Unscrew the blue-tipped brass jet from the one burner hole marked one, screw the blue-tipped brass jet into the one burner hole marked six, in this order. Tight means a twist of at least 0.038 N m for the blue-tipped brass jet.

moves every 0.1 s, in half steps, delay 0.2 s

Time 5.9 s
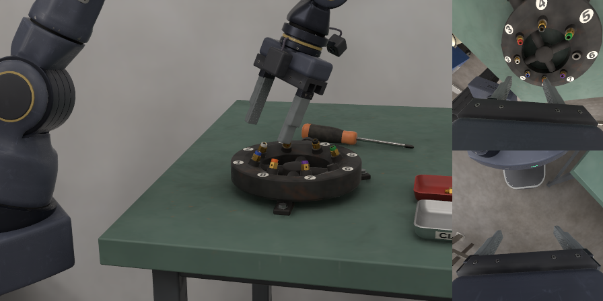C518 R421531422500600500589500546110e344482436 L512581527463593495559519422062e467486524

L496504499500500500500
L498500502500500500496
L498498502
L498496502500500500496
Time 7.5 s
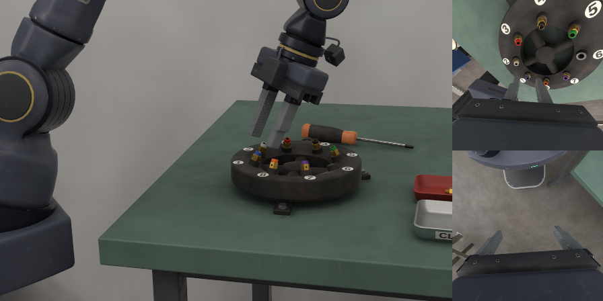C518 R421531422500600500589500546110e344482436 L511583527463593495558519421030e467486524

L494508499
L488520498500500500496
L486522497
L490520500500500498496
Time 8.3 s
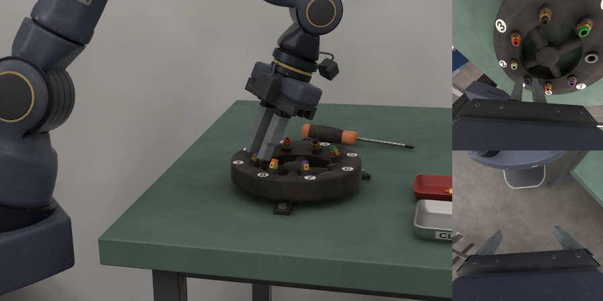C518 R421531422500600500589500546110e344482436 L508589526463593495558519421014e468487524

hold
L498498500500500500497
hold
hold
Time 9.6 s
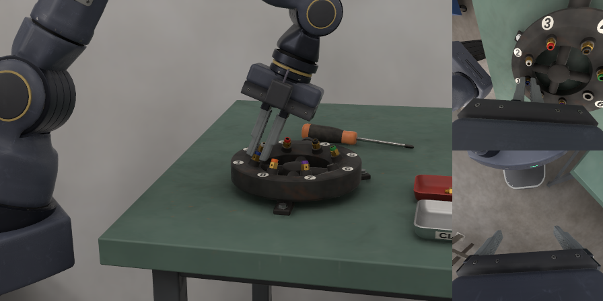C518 R421531422500600500589500546110e345482436 L508589526463593495593537493010e468487522

L498498500538406506500
L498498500538406506500
L498498500538406506500
L498498500538406504500
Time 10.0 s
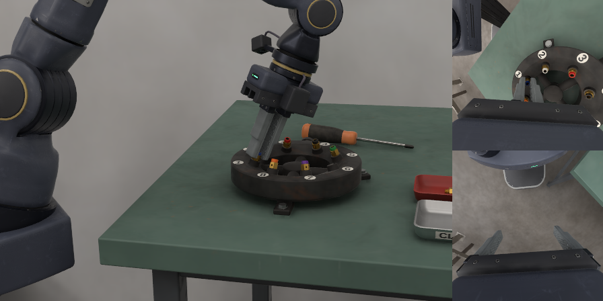C518 R421531422500600500589500546110e345482436 L508589526462593495569532565010e469487520

L498498500538406504500
L498498500536408505500
L498498500536406505500
L498498500538406506500e500500498
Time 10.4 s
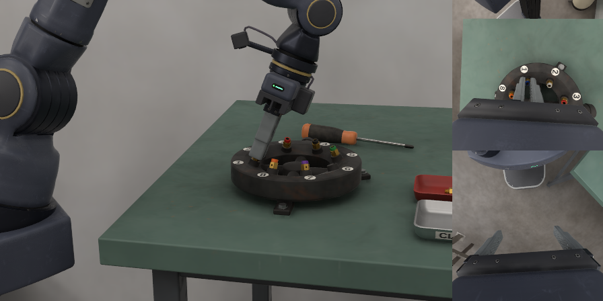C518 R421531422500600500589500546110e345482436 L508589526463593495507508599010e469487519

L498498500538406506500
L498498500536408505500
L498498502538406506500
L498498502538406506500
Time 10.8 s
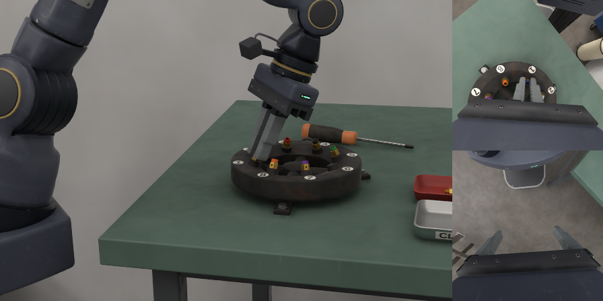C518 R421531422500600500589500546110e345482436 L508589526463593495440480578010e469487517

L498498502538408504500
L498498502538408504500
L498498502538406506500
L498498502538404506500
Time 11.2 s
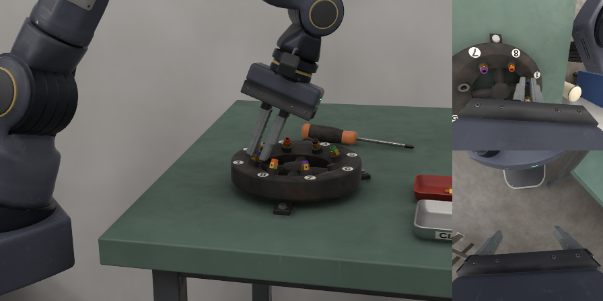C518 R421531422500600500589500546110e345482436 L508589526463593495408464512010e469487515

L498498502538406506500
L498498502538406506500
L498498502536412505509
L498498502522446502500
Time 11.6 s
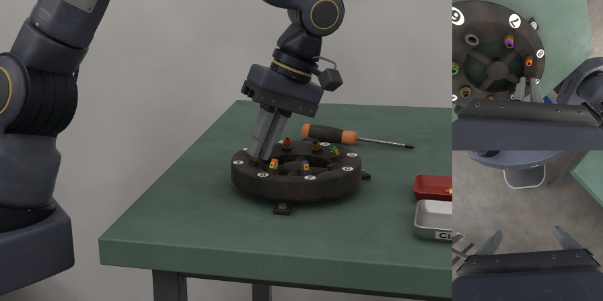C518 R421531422500600500589500546110e344482436 L509589526463593494427467440010e470488511

L498498502508482500500
hold
hold
hold
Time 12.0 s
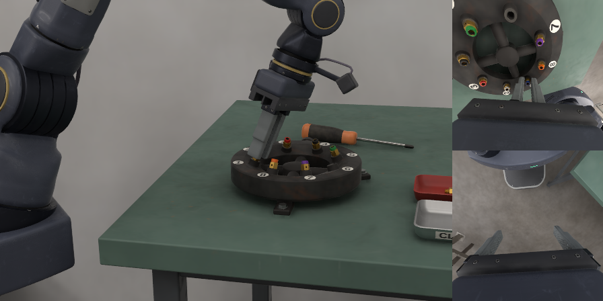C518 R421531422500600500589500546110e344482436 L509589526463593495453476415019e470488510

hold
hold
L496498499
hold
L496498501
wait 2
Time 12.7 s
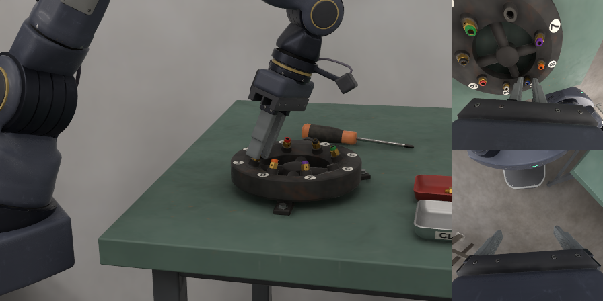C518 R421531422500600500589500546110e344482436 L508589526463593495452476415019e470488510

L498498502482542498500
L498500502466582495500
L498500502462596494500
L498498500462598494500
L498498500460596494500
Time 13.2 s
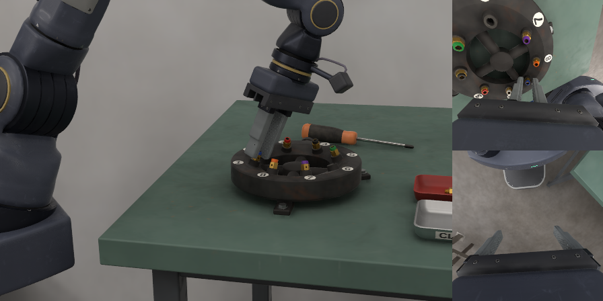C518 R421531422500600500589500546110e344482436 L508589526463593495423466446019e470487513

L498498502460596494500
L498498502460598494500
L498498502460598494500
L498498502460596494500
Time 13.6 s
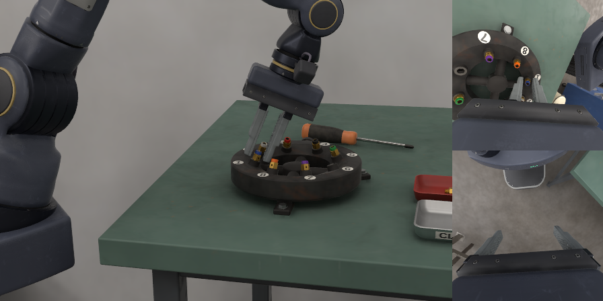C518 R421531422500600500589500546110e344482436 L508589526463593495409465523019e469487516

L498498502460598494500
L496498501460598494500
L496498499460598494500
L498498500460598494500
